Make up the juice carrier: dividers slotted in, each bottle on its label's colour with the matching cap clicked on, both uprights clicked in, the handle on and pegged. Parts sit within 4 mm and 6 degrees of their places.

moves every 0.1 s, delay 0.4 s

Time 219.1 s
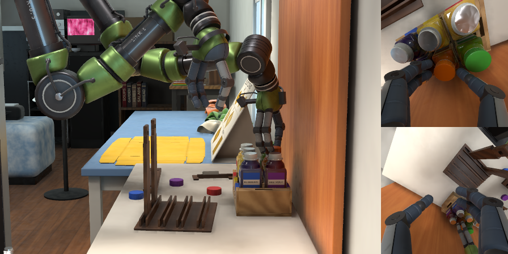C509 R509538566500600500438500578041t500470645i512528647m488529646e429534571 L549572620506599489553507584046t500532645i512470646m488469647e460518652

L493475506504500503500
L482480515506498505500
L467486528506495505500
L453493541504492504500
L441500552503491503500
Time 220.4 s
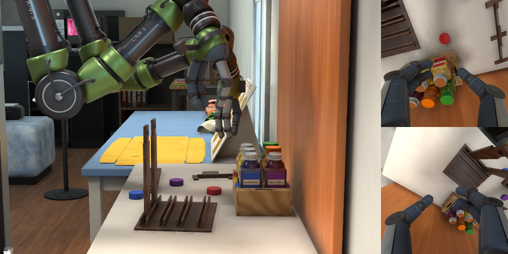C509 R508538566500600500438500578041t500470645i512528647m488529646e429534571 L519568646501600494541504591045t500532645i512470646m488469647e431534669

L454544531500495505500
L469538520500495507500
L482527512500496506500
hold
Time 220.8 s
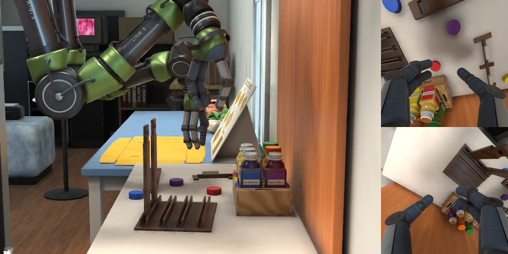C509 R508538566500600500438500578041t500470645i512528647m488529646e429534571 L499579661505600494539504592045t500532645i512470646m488469647e407537680

hold
hold
hold
L499500500
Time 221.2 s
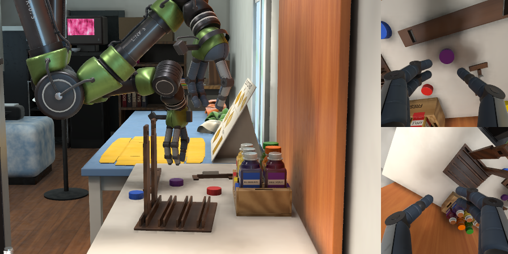C509 R509538566500600500438500578041t500470645i512528647m488529646e429534571 L489591668499600494535506594045t500532645i512470646m488469647e401536682

hold
L500504500t500503500i500496500m500497500
L500511500
L500518501
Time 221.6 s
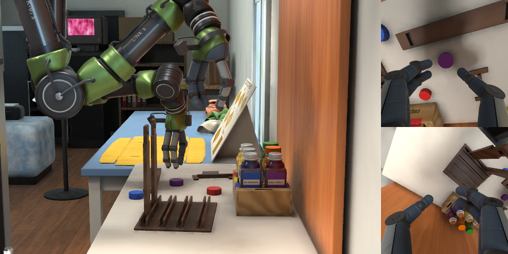C509 R509538566500600500438500578041t500470645i512528647m488529646e429534571 L488592668498600494534507594045t500532645i512470646m488469647e401536682

L500523501
L499524501
L499524500
L499521500
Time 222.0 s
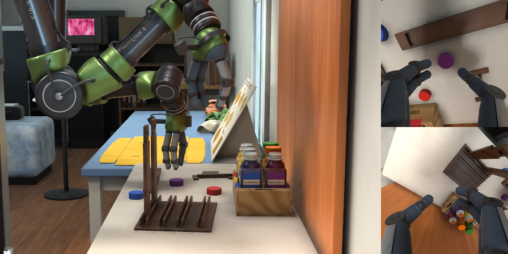C509 R509538566500600500438500578041t500470645i512528647m488529646e429534571 L489593668498600494534507594050t500534645i512467646m488467647e401536682

L499516500
L499510500
L499505500
hold
